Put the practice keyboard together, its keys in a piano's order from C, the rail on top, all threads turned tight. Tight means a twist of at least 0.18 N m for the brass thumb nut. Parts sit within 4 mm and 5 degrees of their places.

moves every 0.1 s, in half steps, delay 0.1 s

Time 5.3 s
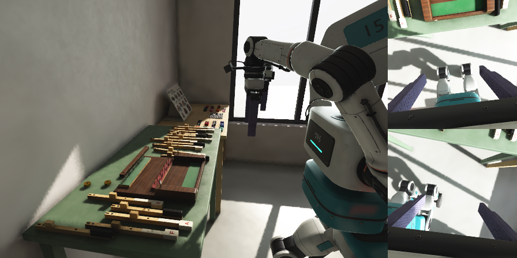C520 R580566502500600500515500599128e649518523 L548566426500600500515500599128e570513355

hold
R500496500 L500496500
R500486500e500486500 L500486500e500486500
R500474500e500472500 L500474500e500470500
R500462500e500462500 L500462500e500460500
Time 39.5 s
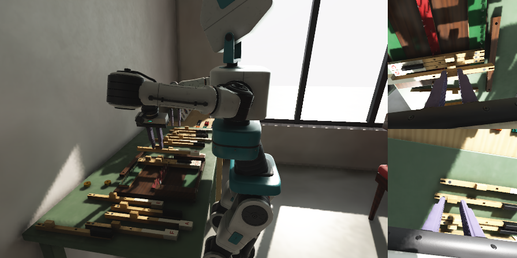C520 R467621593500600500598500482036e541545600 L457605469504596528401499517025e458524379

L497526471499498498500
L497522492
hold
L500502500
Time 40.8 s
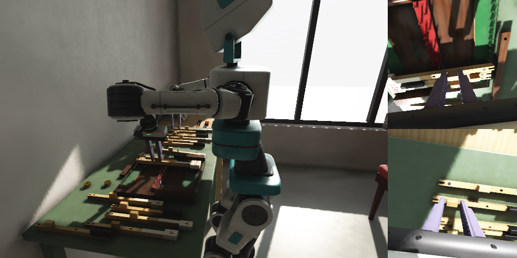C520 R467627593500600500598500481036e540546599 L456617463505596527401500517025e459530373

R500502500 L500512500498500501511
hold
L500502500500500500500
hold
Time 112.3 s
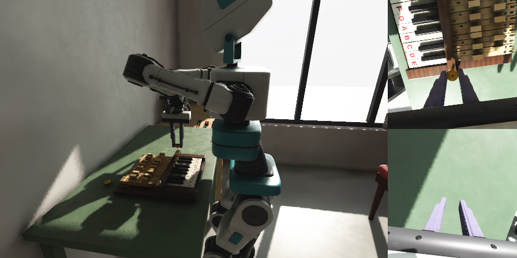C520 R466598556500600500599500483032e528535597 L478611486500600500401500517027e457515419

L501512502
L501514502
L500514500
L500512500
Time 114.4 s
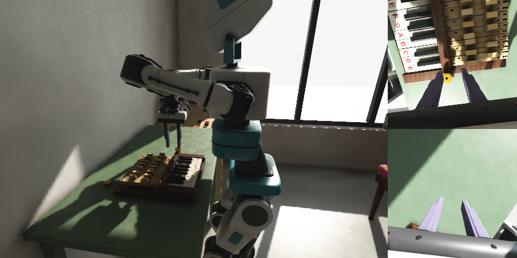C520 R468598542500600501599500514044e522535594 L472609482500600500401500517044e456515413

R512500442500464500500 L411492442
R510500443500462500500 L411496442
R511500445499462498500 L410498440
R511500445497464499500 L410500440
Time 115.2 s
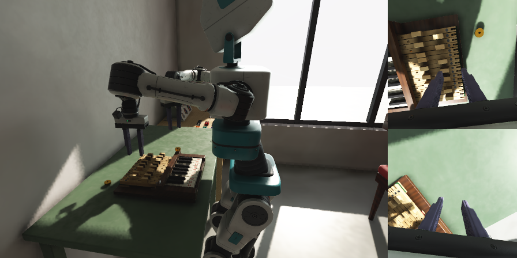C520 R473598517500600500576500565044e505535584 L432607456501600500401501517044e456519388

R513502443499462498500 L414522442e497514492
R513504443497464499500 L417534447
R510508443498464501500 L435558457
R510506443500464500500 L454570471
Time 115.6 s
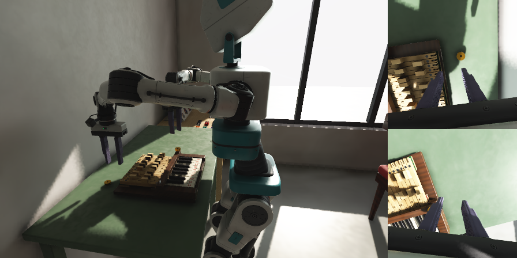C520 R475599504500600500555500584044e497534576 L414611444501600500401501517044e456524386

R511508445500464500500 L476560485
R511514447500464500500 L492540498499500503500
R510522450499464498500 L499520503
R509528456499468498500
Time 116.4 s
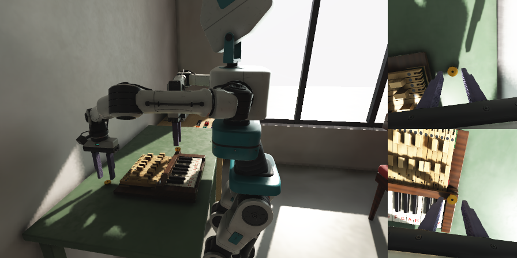C520 R479607486500600500514500599044e485538560 L407625440500600500401500517044e455532387

R498500501
hold
R500500500
L500508500
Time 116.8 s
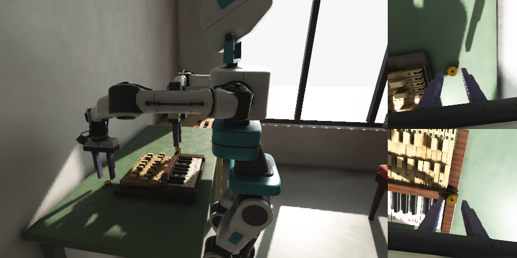C520 R478607486500600500514500599044e485539561 L407625440500600500401500517044e455532387

L500520500
L499530503
L499534503
L500526500
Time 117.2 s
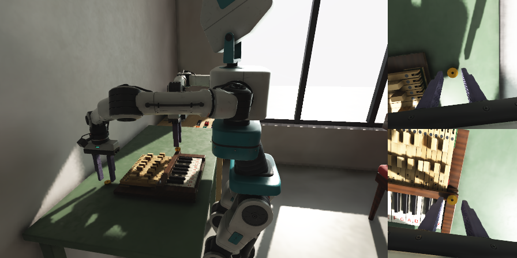C520 R479607486500600500515500599044e485539561 L407628440500600500401500517044e454534388

L500516500
L500508500
hold
L499500498
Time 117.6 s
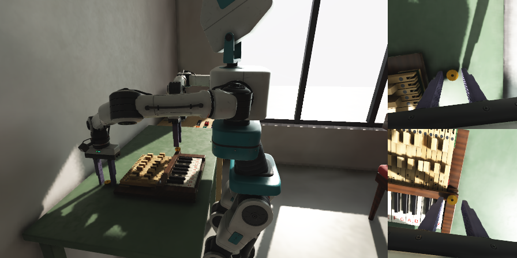C520 R479607486500600500515500599044e485539561 L407632440500600500401500517044e454537389

L499498498500500500475
hold
hold
hold
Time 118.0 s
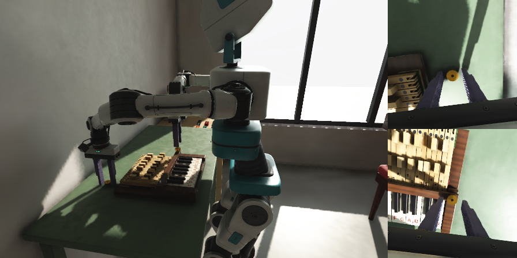C520 R478607486500600500515500599044e485539561 L407632440500600500401500517044e454537389

hold
hold
hold
L500492500
L500478500500500500490
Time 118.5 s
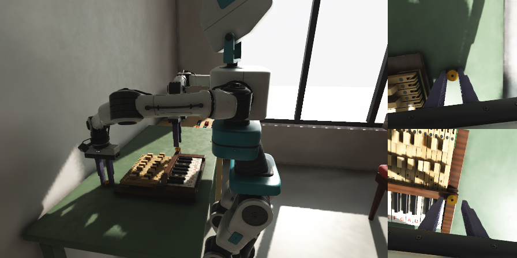C520 R478607486500600500515500599044e485539561 L407632440500600500401500517027e454537389

L500458500
L504446499500498500500
L511446498500490500500
L518452495500480500500
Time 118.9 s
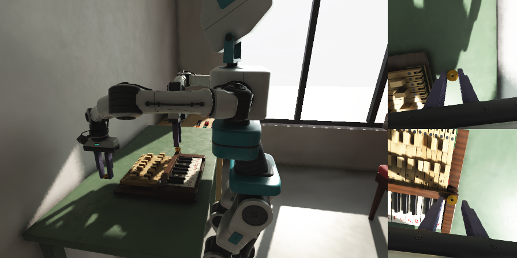C520 R478607486500600500515500599044e485539561 L408623440499600500401499515027e455532387

L525460491500472500500
L531468489499466498500e514468474
L537476487501464497500e514472474
L539480486502462499500
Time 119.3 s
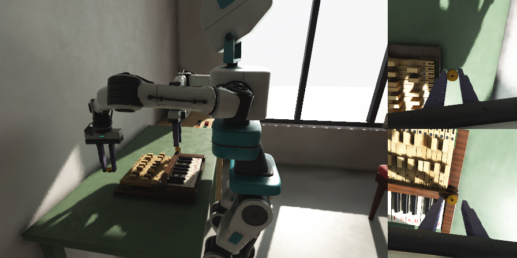C520 R478607486500600500515500599044e485539561 L413615438499600500400499493027e457526382

L541484485500462500500
L541486485499464498500
L543488486499464498500
L543492486499464498500
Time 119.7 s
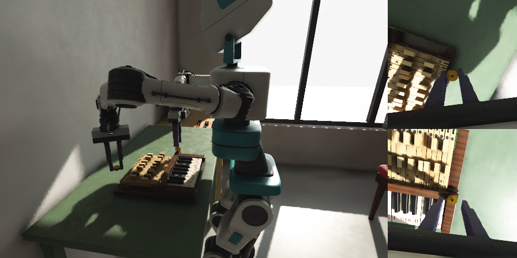C520 R479607486500600500515500599044e485539561 L422611435500600500406500466027e460521375

L542494484500464500500
L542494484500464500500
L543496486502464499500
L545498485501464497500
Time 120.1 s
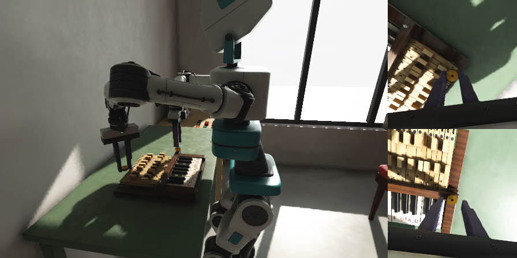C520 R478607486500600500515500599044e485539561 L432610431499600500419499442027e464519369

L545498485499462498500e517486479
L543498486500462500500
L543500486500464500500
L544500483499464498500
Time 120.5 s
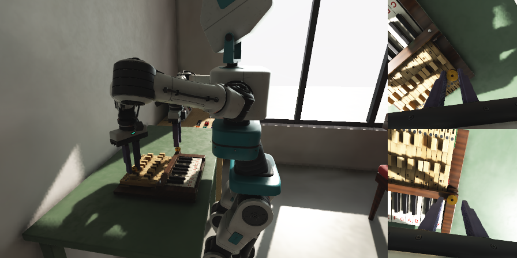C520 R479607486500600500515500599044e485539561 L441609428499600500438500421027e468517363

L544500483499464498500
L543500486500464500500
L543500486500464500500e517518472
L545500485499464498500
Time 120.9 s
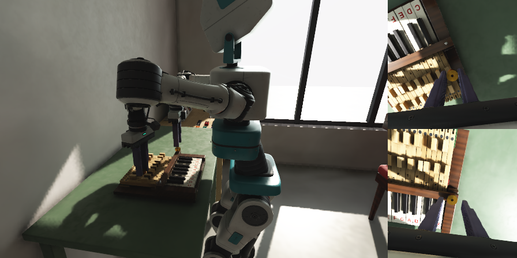C520 R479607486500600500515500599044e485539561 L451609425499600500462500407027e472517358

L544502483499462498500
L542500484500464500500
L542500484500466500500
L543502486500470500500
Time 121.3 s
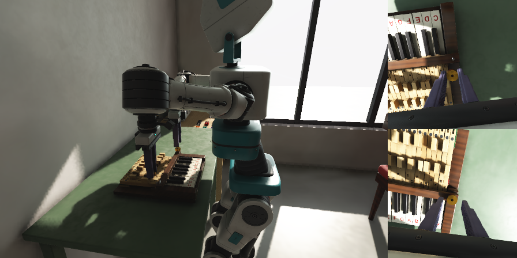C520 R478607486500600500515500599044e485539561 L460610421499600500489500401027e476520352

L534504489499482498500
L523504492
L511502495
L503500498500500500500
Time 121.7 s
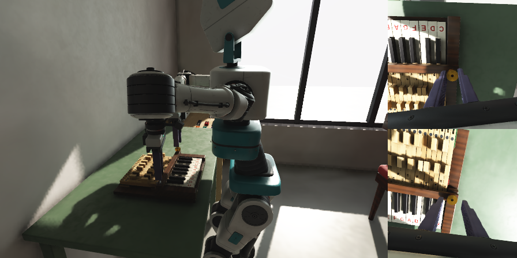C520 R478607486500600500515500599044e485539561 L467610419500600500500500400027e480521348

L500500500
hold
R500502500
R500508500 L500508500
R500518500 L500514500503500501500
R500528500 L500516500
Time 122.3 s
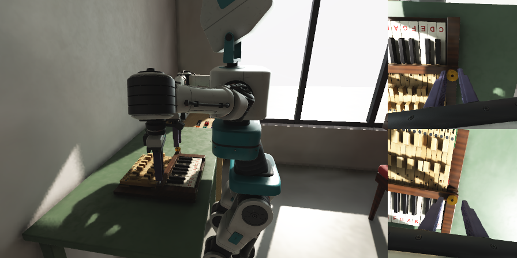C520 R478608486500600500515500599044e485539561 L467611418500600499500499400027e480522348

R500532500 L500514500
R500528500 L500512500
R500518500 L500510500
R500510500 L500508500e497512502
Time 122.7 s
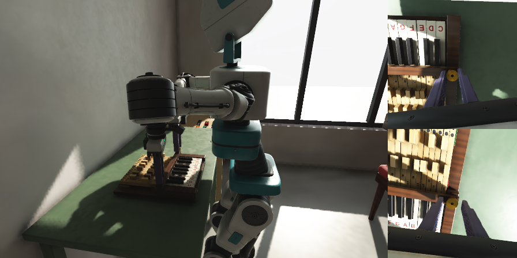C520 R478614486500600500514500599044e485543560 L467614419500600501500501400027e480523348

L500506500e498514501
Le500508500
hold
hold
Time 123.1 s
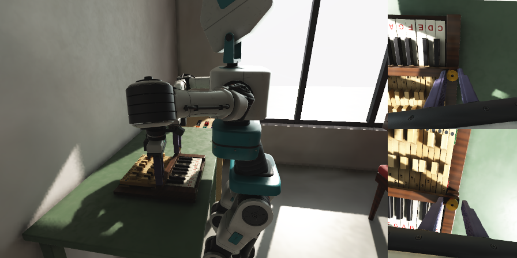C520 R478616486500600500514500599044e485543560 L467615418500600501500501400027e479525347

R500500500500500500475
hold
hold
hold
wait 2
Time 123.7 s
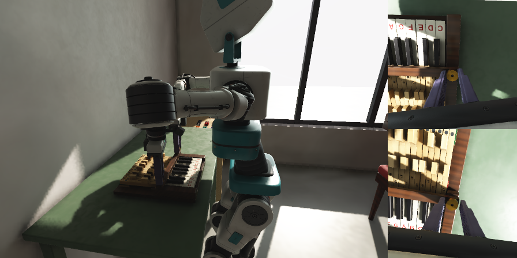C520 R478615486500600500514500599027e485543560 L467615418500600501500501400027e479525347

R500500500500508500500 L500504500500506500500
R500500500500544500500 L500504500500542500500
R500500500500582500490 L500504500500584500500
R500500500500600500500 L500504500500604500500
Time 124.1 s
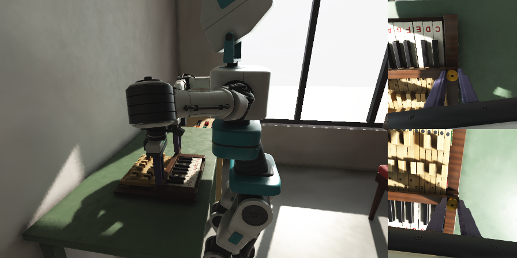C520 R478615486500600500528500596027e485544560 L467615418500600501487500401027e479525347

R500500500500604500500e500502500 L500504500500606500500e498496504
R500500500500606500500 L500504500500606500500
R500500500500606500500 L500504500500608500500
R500500500500604500500 L500504500500608500500e498498501
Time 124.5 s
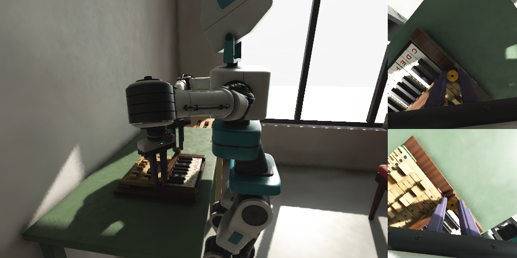C520 R478615486500600500587500549027e486545560 L467615418500600500421500438027e479525348

R500500500500604500500 L500504500501606502500
R500500500500606500500 L500504500501606502500
R500500500500606500500 L500504500498608501500
R500500500500604500500 L500504500498608501500
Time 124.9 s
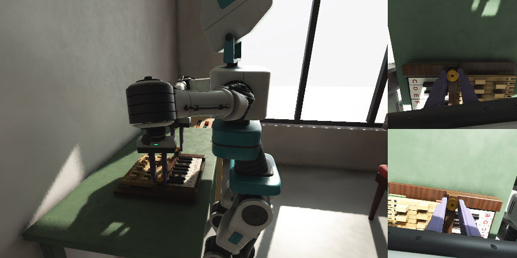C520 R478616486500600500596500473027e486547561 L467615418500600501401500513026e479525347

R500500500500604500500 L500504500500606500500
R500500500500606500500 L500504500500606500500
R500500500500606500500 L502504499500608500500
R498500501500604500500e501506497 L502504499500608500500
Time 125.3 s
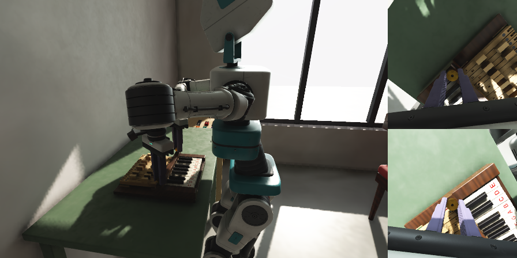C520 R478616486500600500548500412027e486550561 L467615418500600500440500580026e479526348

R498500501500604500500 L502504499500608500500
R498500501500606500500 L502504499500606500500e499498503
R498500501500606500500 L502504499500606500500
R498500501500604500500 L502504499500608500500
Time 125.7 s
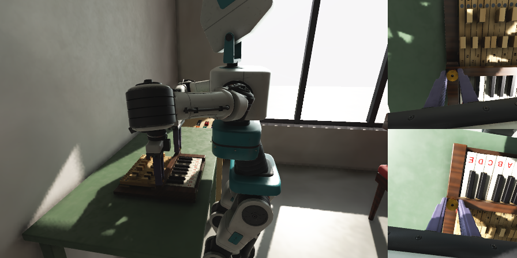C520 R478616486500600500472500404027e487552560 L467615418500600500515500599026e479526347

R498500501500604500500 L502504499500608500500e499496503
R498500501500606500500 L502504499500606500500
R498500501502598499510 L502504499500600500511
R498500501502562499500 L502504499500564500500
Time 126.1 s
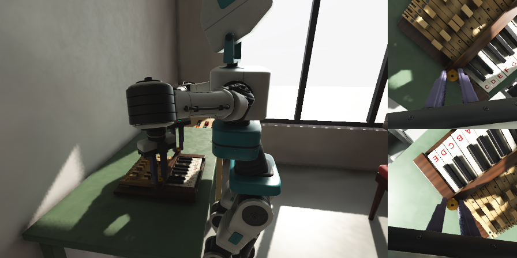C520 R478616486500600500412500452027e487556560 L467615419500600501581500559026e479526347

R498500501500522500500
hold
R502500499500500500500
hold
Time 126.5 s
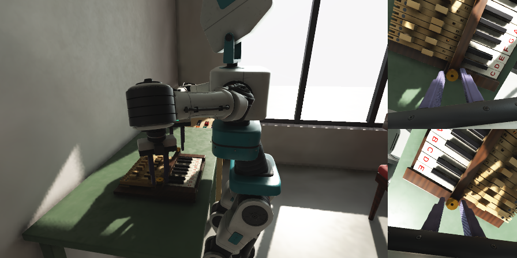C520 R478616486500600500402500478037e487557560 L467616418500600501594500534037e479526347

hold
hold
R500500500500454500500 L498500501500454500500
R500500500500406500500e497480502 L500500500500408500500e499496503
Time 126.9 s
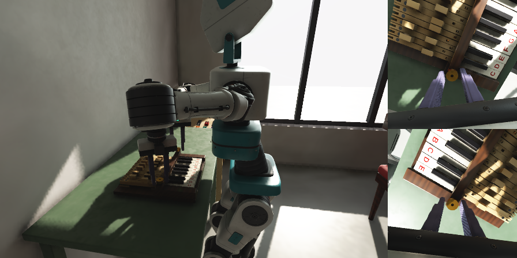C520 R478616486500600500402500478037e487557560 L467616418500600501594500534037e480526347

R500500500500390500500 L500500500500392500500
R500500500499390498500 L500500500500390500500
R500500500499390498500 L500500500499390498500
R500500500500390500500 L500500500500390500500e498498501
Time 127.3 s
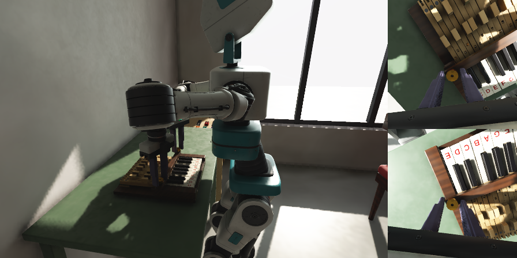C520 R478616486500600500444500417037e487553560 L467616418500600500546500589037e479526347

R500500500500390500500 L500500500500390500500
R500500500500390500500 L500500500502390499500
R500500500500390500500 L500500500502388499500e501502502
R500500500497388499500 L500500500500388500500
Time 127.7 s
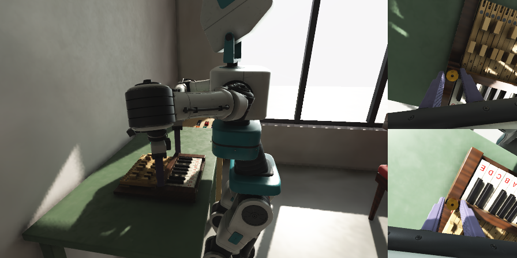C520 R478616486500600501523500403037e486550560 L467616418500600500466500594037e479527347

R500500500497388499500 L500500500500390500500
R500500500500390500500 L500500500500390500500e500502500
R500500500500390500500 L500500500500390500500
R500500500500390500500 L500500500500390500500
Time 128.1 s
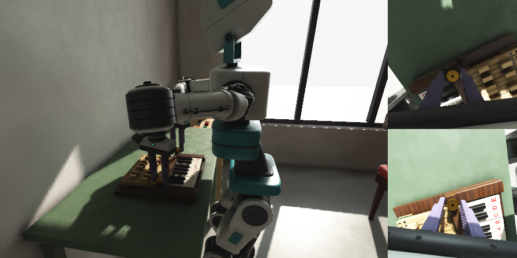C520 R478616486500600500588500452037e486548560 L467616418500600500407500537037e479527347

R500500500500390500500 L500500500502390499500e501502502
R500500500500390500500 L500500500502390499500
R500500500500390500500 L500500500500388500500
R500500500499390498500 L500500500500388500500e499502503
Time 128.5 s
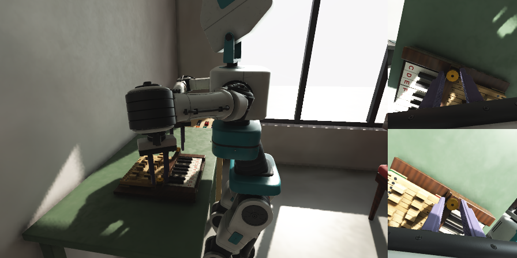C520 R478616486500600500595500532037e486546560 L467616419500600501410500457037e479528347

R500500500499388498500 L500500500500390500500
R500500500500388500500 L500500500500390500500
R500500500500390500500e499484498 L500500500500390500500e499500503
R500500500500390500500 L500500500500390500500
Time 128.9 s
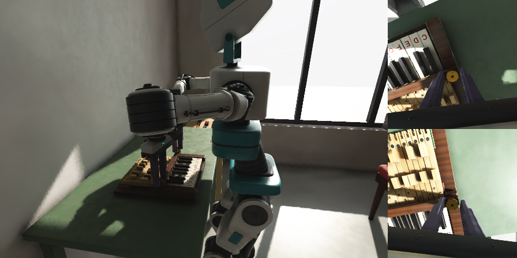C520 R478616486500600500540500592037e485544560 L467616418500600500472500404037e479529347

R500500500500390500500 L500500500500390500500
R500500500500390500500 L500500500500390500500e500502500
R500500500500390500500 L500500500500390500500
R500500500500396500500 L501500502500396500500
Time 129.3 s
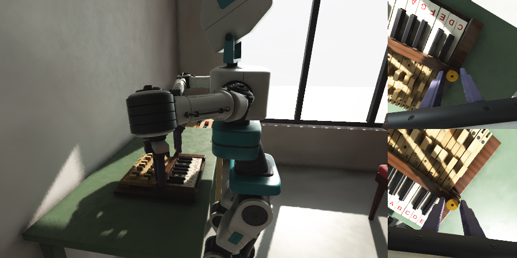C520 R478616486500600500459500591037e485542560 L467616418500600501552501414037e480529347

R500500500500436500500 L500500500500434500500
R500500500500478500500
hold
R500500500500500500482 L500500500500500500481
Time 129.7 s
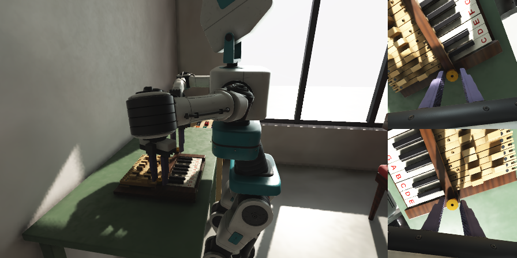C520 R478616486500600500421500561037e485541560 L467616418499600500586501449037e480530346

hold
hold
hold
hold
hold
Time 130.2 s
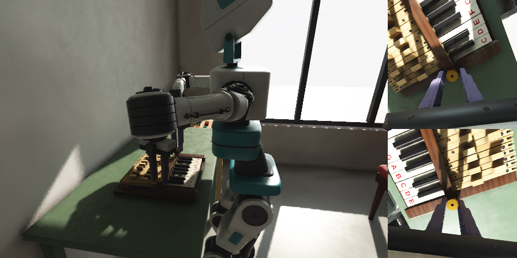C520 R478616486500600500420500561027e485541560 L467616418499600500586501449037e480530346

hold
hold
hold
hold
R500500500500508500500 L502500499500508500500
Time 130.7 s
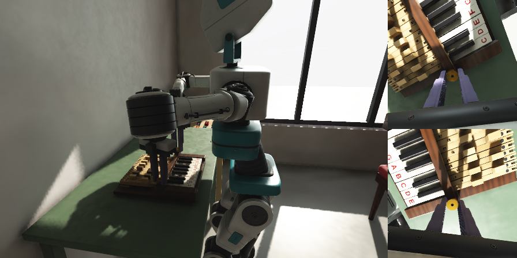C520 R478616486500600500421500561027e485541560 L467616419499600500586501449027e480530346

R500500500500546500500 L502500499500546500500e499492506
R500500500500588500500 L500500500500588500500
R498500501500606500500 L500500500500608500500
R498500501500610500500 L500500500500610500500
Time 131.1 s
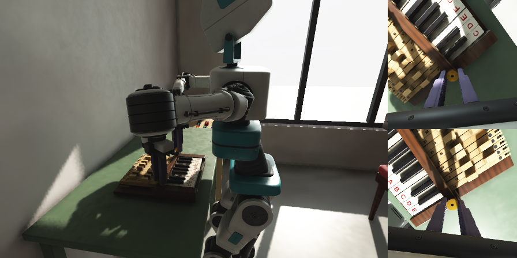C520 R478616486500600500445500584027e485542560 L467616419500600501565501424027e480529347

R498500501500612500500 L500500500500610500500e498494504
R500500500500612500500 L500500500498610501500
R500500500500610500500 L500500500498610501500
R498500501500610500500 L500500500500612500500e499496503
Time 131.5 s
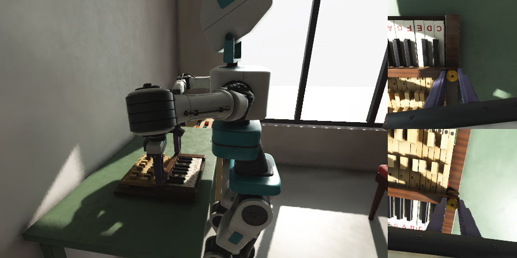C520 R478616486500600500525500597027e485544560 L467616418500600500487500401027e479528347

R498500501500610500500e499502496 L500500500500612500500
R498500501502612499500 L500500500500610500500
R500500500502612499500 L500500500500610500500
R500500500501610502500 L500500500500610500500e498496504
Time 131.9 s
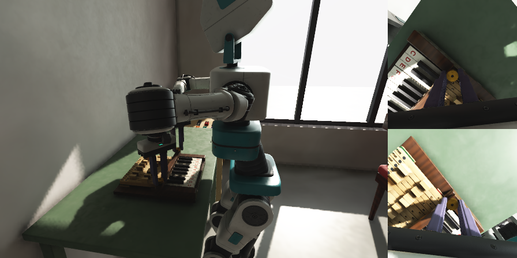C520 R478616486500600500588500547027e486545561 L467616418500600500418500443027e479528347

R500500500501610502500 L500500500500610500500
R500500500500610500500 L500500500501612502500
R500500500500610500500 L500500500501612502500e501496502
R500500500500612500500 L500500500498610501500
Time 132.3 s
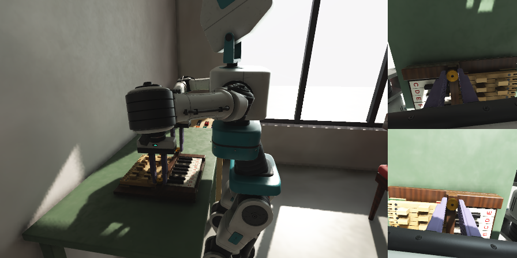C520 R478616486500600500594500466027e486547560 L467616418500600501402500522027e479528347

R500500500500612500500 L500500500498610501500
R500500500500610500500 L500500500500610500500e500498500
R500500500500610500500 L502500499500610500500
R500500500500612500500 L502500499500612500500
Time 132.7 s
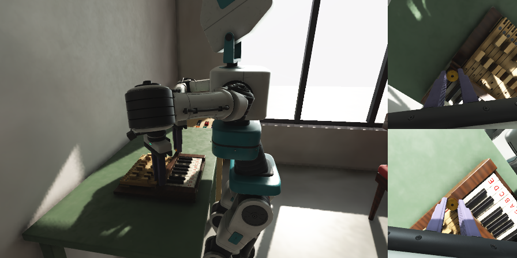C520 R478616486500600500538500408027e486550561 L467616418500600500450500587027e479527347

R500500500502612499500 L502500499500612500500e502496499
R500500500502610499500 L502500499500610500500
R500500500500610500500 L500500500500610500500
R500500500501610502500 L502500499500610500500e500494500
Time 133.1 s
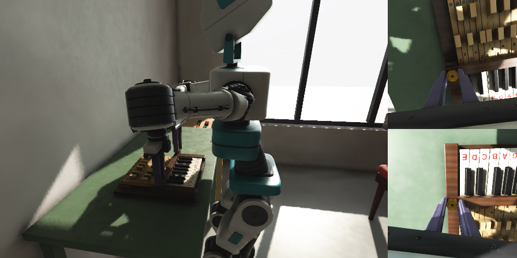C520 R478616486500600500457500410027e487553560 L467616418500600500531500595027e479526347

R500500500502610499500 L502500499500610500500
R500500500500604500510 L502500499500604500510
R500500500500566500500 L502500499500566500500
hold
